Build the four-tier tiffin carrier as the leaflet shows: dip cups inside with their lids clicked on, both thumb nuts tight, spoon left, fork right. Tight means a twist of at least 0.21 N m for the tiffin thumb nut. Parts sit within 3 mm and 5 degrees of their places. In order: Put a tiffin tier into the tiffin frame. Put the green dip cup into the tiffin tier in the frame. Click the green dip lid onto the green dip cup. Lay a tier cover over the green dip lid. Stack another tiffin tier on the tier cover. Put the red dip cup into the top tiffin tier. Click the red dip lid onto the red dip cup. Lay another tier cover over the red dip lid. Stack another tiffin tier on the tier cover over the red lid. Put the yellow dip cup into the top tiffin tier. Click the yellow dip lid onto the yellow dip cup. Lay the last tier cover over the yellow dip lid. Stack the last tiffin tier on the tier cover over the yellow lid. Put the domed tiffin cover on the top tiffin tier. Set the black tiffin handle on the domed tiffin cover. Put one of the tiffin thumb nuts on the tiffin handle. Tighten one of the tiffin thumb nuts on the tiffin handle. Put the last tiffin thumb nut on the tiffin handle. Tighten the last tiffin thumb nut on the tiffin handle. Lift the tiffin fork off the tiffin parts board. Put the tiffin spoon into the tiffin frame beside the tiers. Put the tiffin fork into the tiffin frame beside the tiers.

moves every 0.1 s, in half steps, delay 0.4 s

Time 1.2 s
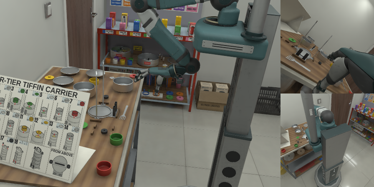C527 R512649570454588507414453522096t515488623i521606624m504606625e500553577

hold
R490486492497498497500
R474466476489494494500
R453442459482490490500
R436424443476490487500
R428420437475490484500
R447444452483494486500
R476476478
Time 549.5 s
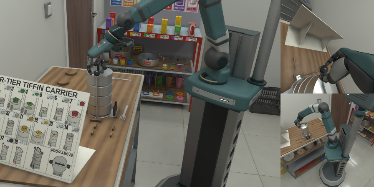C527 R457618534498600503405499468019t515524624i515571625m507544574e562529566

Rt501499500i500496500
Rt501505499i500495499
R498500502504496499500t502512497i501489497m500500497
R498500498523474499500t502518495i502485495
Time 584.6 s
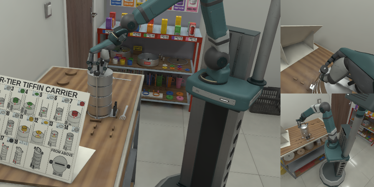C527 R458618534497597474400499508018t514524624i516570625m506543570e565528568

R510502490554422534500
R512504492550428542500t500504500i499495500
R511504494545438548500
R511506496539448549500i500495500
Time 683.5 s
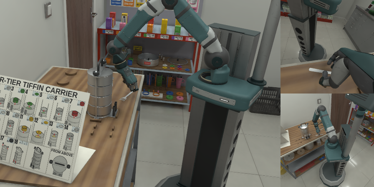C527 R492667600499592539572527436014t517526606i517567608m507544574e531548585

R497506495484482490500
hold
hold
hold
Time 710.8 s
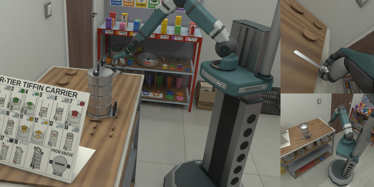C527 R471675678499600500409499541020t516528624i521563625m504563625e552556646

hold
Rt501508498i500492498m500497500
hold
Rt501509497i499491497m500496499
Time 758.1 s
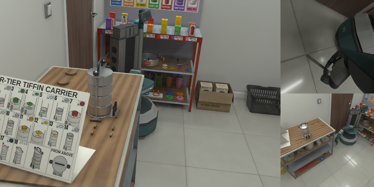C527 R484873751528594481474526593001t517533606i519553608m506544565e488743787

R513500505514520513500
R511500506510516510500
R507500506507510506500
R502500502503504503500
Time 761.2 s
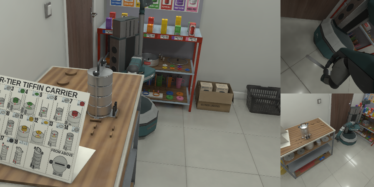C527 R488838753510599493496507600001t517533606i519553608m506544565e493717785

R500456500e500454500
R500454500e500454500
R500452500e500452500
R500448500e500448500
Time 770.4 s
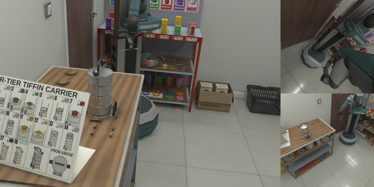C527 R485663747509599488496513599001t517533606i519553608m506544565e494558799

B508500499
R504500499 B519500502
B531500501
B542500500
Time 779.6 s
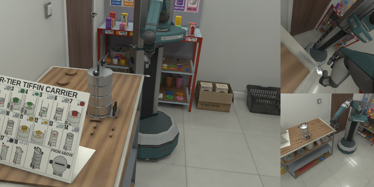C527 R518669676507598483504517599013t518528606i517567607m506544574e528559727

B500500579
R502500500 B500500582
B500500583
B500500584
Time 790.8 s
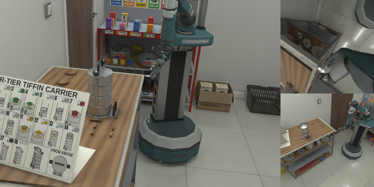C527 R521678683456500410490599505029t515525624i521569625m504569625e549561724

R494498489t500504500i500497500
R497500495t500498500i500501500m500501500
Ri500501500m500500501
R500500500t500496501i500501501
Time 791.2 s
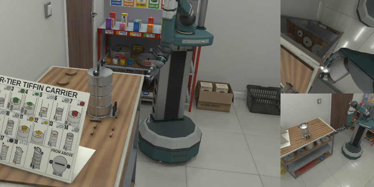C527 R518680677456500410490599505025t515527624i521568625m504568625e549563723

Rm500499500
hold
hold
hold
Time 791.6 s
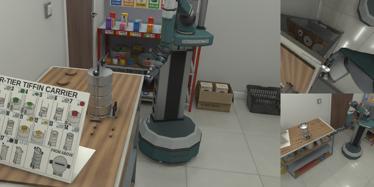C527 R518680676456500410490599505025t515528624i521567625m504568625e549563723

R502500502
Rt500506500i500494500m500495500
R502500502
Rt500506500i500493500m500495500
Rt500506500i500493500m500495500
Rt500505500i500493500m500495500
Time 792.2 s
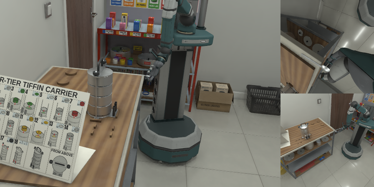C527 R518680677456500410490599505026t515526625i521567626m504567625e549562723

Rt500505500i500493500m500495500
Rt500506500i500493499m500495500
Rt500506500m500495500
Rt500501499i500498499m500495500
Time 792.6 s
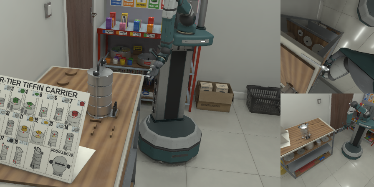C527 R518680677456500410490599505011t515534625i521558626m504560625e549562723

Rt500505498i500496498m500499499
Rt501511496i500492497m500499498
Rt501516495i499489496m500499498
Rt501516495i499489496m500497498
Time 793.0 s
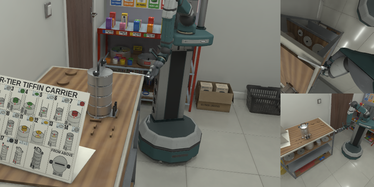C527 R518680677456500410490599505002t515537626i521554626m504555626e549563723

Rm501496498
hold
Rt502514495
hold
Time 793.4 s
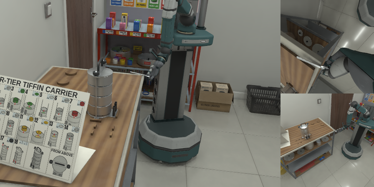C527 R518680677456500410490599505000t515539624i521553626m504555625e549562723

hold
R500494500
R500488500
R500482500
R502480500
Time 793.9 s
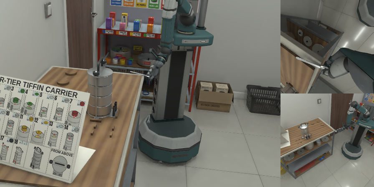C527 R518680677456500410490599505000t515539625i522553626m505555625e549562723

R500478500
R500478500
R500484500
hold
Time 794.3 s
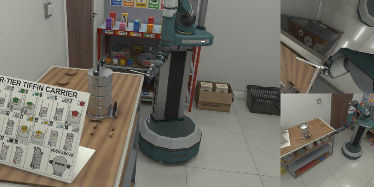C527 R518677677456501410490599506000t515539625i522553626m505555625e549560725

hold
hold
hold
hold
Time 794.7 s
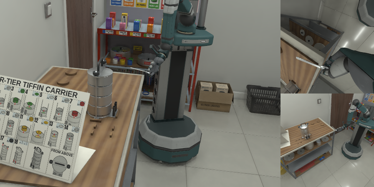C527 R518673677456501410490599505000t515539625i522553626m505555625e551556727

hold
R500514500
R500526500t503514495i498488495m500495498
R498528500
R498520500
R500512502
R502510502t502511497i500491497m500497499
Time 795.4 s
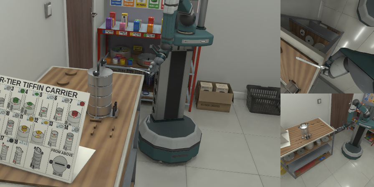C527 R518675677456501410490599506000t515539625i522553626m505555625e550559725

R500506500t501504499i500497499m500499500
Rt500499500i500501500m500501500
Rt500497500i499503500m500503500
Rt500495500i500505500m500505500
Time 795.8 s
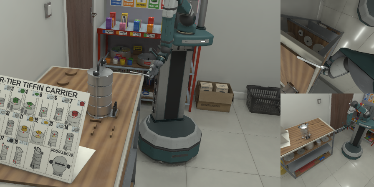C527 R518679677456500410490599505000t516539625i521553626m505554625e549562724

Rt500493499i500509499m500507500
Rt500495499m500505500
Ri500504499
hold
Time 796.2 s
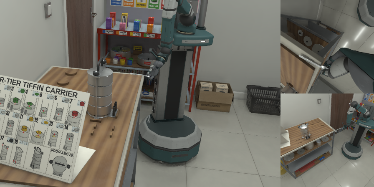C527 R518679677456500410490599505004t516537625i521555626m505556625e549562723

R503500505i500499500
R505500507
hold
hold
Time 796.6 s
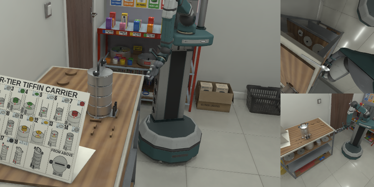C527 R518679677456500410490599506017t516531624i521563625m504562625e549562723

hold
hold
hold
hold
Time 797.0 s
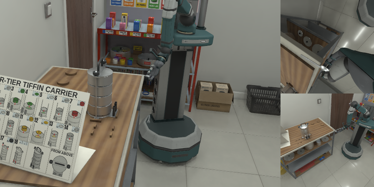C527 R519679678456500410490599505016t516531624i521563625m504562625e549562723

hold
Rt499503500i500496500m500495500
hold
Rt500503500i500495500m500495500
Rt500503500i500495500m500495500
Rt500503500i500495500m500495500
Rt500503501i500495500m500495500
Rt500503501i500495500m500496500
Rt500502500
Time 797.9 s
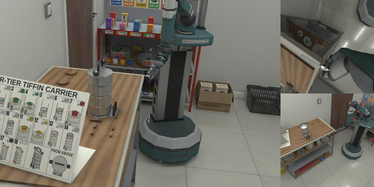C527 R519679678456500410490599505008t515534624i521557625m505557625e549562723

Rt500505498i500497499m500499499
Rt501510496i499495497m500498498
Rt501514495i499493496m500497497
Rt501512496m500496498
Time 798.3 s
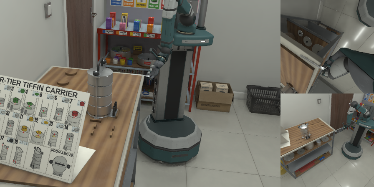C527 R519679678456500410490599506002t515536625i521554626m504552626e549562723

Rt501512496i499491497m500495498
hold
hold
hold
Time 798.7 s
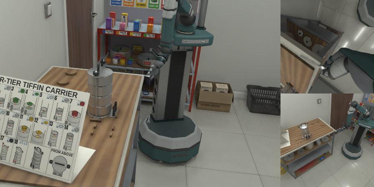C527 R519679678456500410490599506000t515538624i521553625m504552625e549562723

R500494500
R500486500
R500478500
R500472500
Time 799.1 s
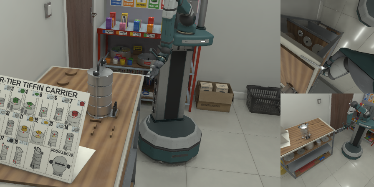C527 R519679678456500410490599506000t515538624i520553625m504552625e549562723

R500466500
R500466502
R500478500
R500492500
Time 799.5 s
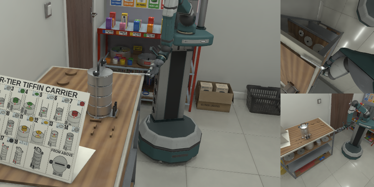C527 R519676678456500410490599505000t515537624i520553625m504552625e549560725

hold
hold
hold
hold
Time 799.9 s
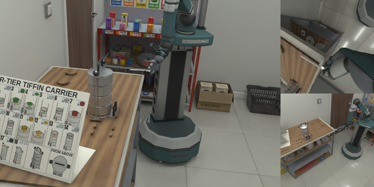C527 R519671678456501410490599506000t515537624i520553625m504552625e552554729

hold
R500474500
R500448500
R500432500
R500430500
R500434500
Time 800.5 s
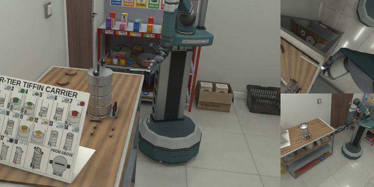C527 R519671678456501410490599506000t515537624i520553626m504552625e552554729

R500442500
R500464500
hold
hold
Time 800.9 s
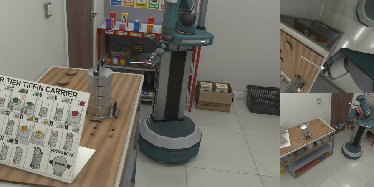C527 R519657678456501410490599506000t515537624i520553626m504552625e557544738

hold
hold
B500500508
B500500523
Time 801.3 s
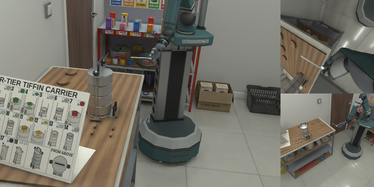C527 R519651678456501410490599506000t515537624i520553625m504552625e561538744

R502500498 B500500540
B500500555
B500500565
Rt500512496m500497499 B500500572
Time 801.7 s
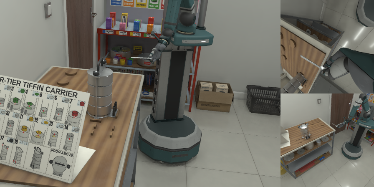C527 R520651677458501409490599505000t515537624i520553625m504552625e561538744

R502500500500498502500 B500500573
B500500570
R500500500500500500500 B500500562
B500500551
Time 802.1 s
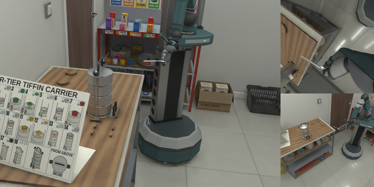C527 R541651669473500404489599504000t515537624i520553626m504552625e570538742

B500500537
B500500519
R498500500 B502500504
B506500495
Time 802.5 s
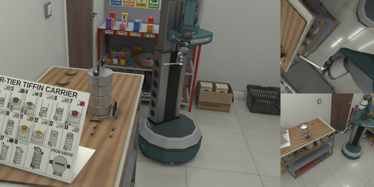C527 R569651663494500400488599501000t514538624i520553625m504552626e583538740

B512500491
B519500488
B526500484
B532499481
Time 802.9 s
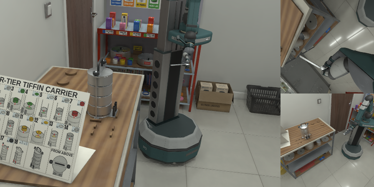C527 R573651662497500400488599501000t514538624i520553625m504552626e586538740

R500500500 B538499477
R498500500 B544499474
B549499472
B554498468
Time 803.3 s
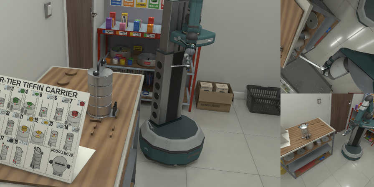C527 R573651655492500400488599501000t514538624i520553625m504552626e589538732

B559498465
B563498463
B566498462
R498500500500500500500 B569497459
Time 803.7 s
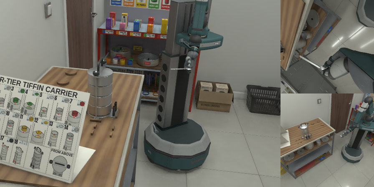C527 R573651640484500401488599502000t514538624i520553625m504552626e595538715

B572497457
B574497457
B576497457
B577497455
